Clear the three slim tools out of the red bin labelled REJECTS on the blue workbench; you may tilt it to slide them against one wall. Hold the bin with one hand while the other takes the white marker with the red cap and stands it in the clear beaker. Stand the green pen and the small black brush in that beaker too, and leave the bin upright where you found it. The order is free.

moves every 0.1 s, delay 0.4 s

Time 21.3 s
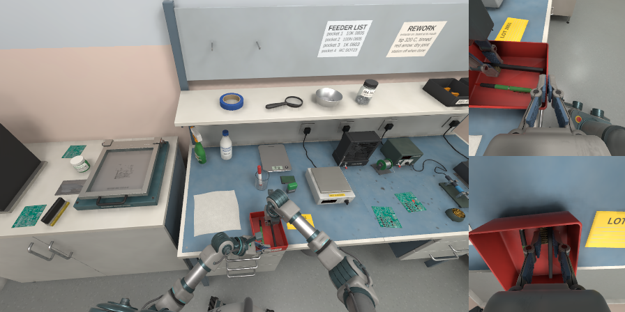C547 R540726351500600505600500507020e585674282 L532719317581558511513500401003e433702255

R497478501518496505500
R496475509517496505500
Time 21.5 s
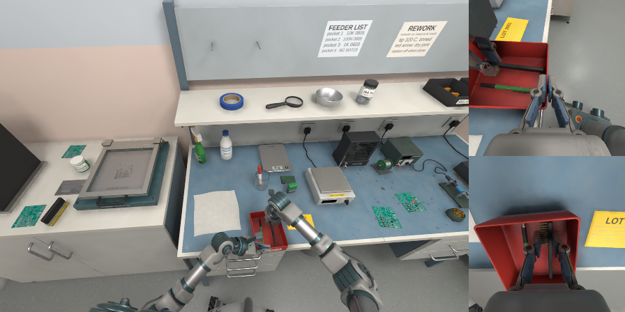C547 R540724350497599514600501509020e590675279 L532719317581558511513500401003e434702254

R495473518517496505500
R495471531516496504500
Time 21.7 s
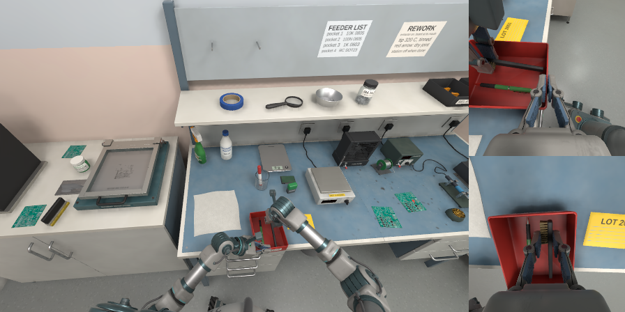C547 R540719350493596527599503512020e594676275 L532719317581558511513500401003e433702255

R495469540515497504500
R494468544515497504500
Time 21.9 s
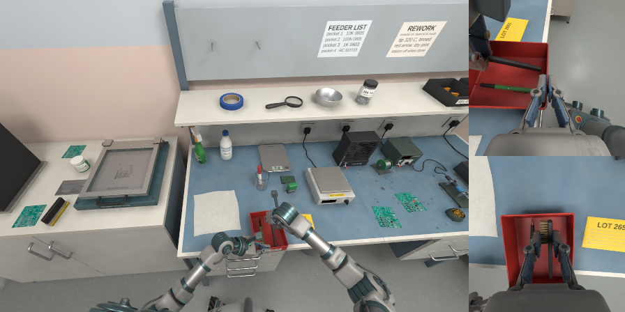C547 R539714350489591540599505516020e598677271 L532719317581558511513500401003e433702255

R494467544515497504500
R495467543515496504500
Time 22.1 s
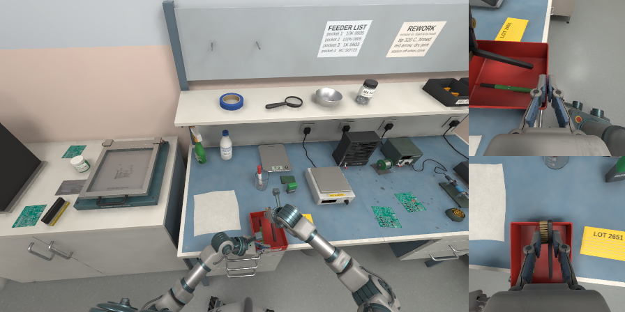C547 R538709354485585550598506519020e600676270 L532719317581558511513500401003e433702255

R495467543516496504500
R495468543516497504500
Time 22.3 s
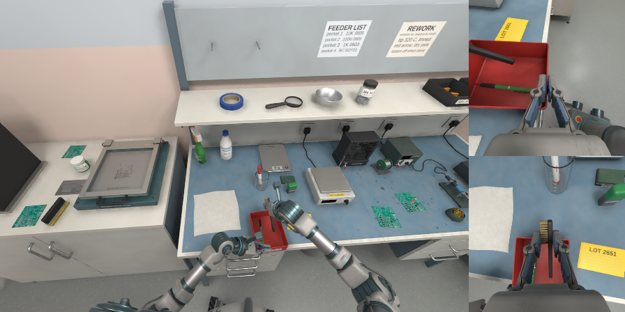C547 R537703363481579559597507522020e599675273 L532719317581558511513500401003e433702255

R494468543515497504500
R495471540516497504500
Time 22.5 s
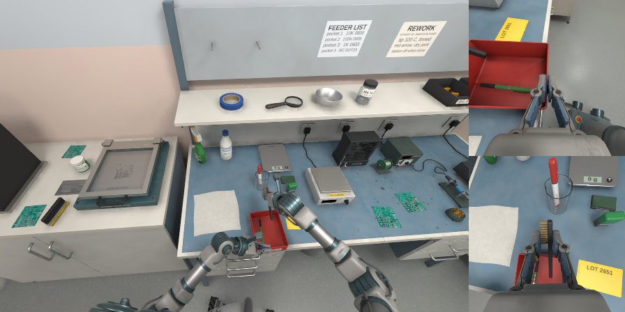C547 R536696373477571566596507525020e597673276 L532719317581558511513500401003e433702255

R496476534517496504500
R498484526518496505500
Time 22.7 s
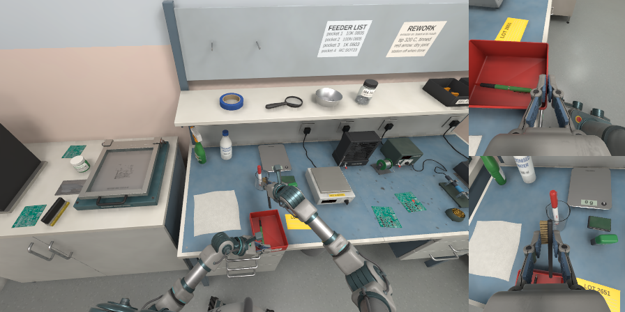C547 R535689382473563573595507529020e595671279 L532719317581558511513500401003e433702255

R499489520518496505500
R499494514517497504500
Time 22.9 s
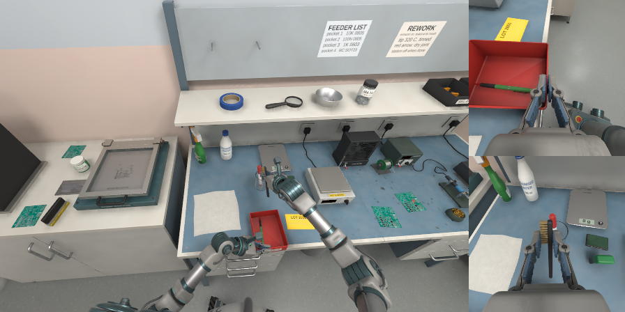C547 R534683392470553579594506532020e593669283 L532719317581558511513500401003e433702255

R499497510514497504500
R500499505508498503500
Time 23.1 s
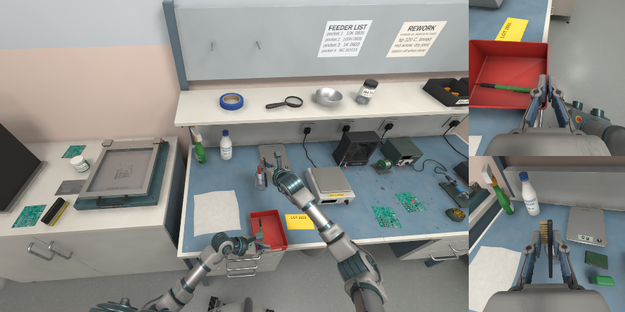C547 R533678400466542584593505536020e590668285 L532719317581558511513500401003e433702255

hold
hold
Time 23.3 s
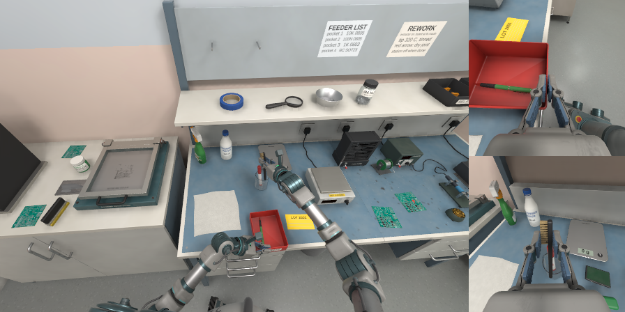C547 R533675405462530588592503539020e589668286 L532719317581558511513500401003e433702255

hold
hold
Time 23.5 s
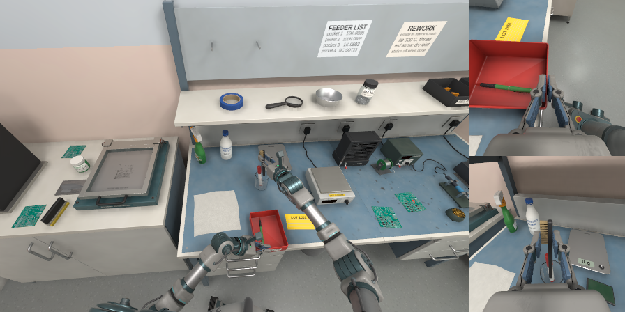C547 R533675407459519589591501541020e588669286 L532719317581558511513500401003e433702255

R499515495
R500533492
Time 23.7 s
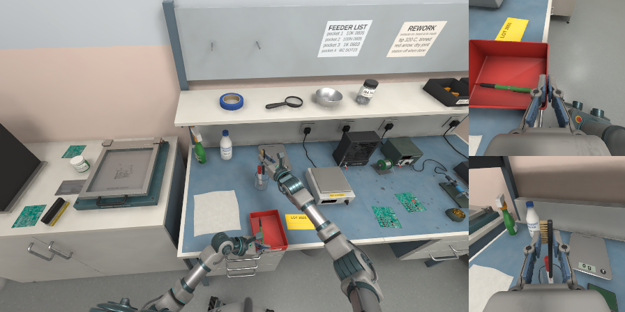C547 R533675408458516590591502542020e588668286 L532719317581558511513500401003e433702254

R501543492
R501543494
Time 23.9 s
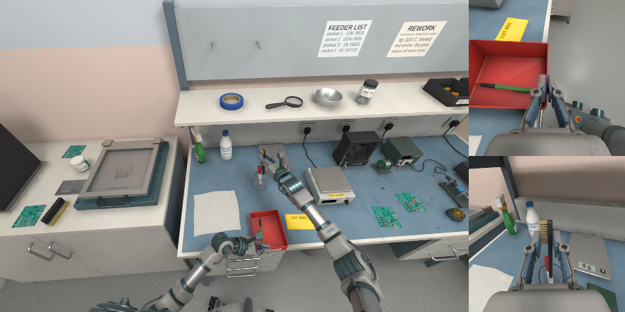C547 R533675408459516590591502542020e588669286 L532719317581558511513500401003e433702255

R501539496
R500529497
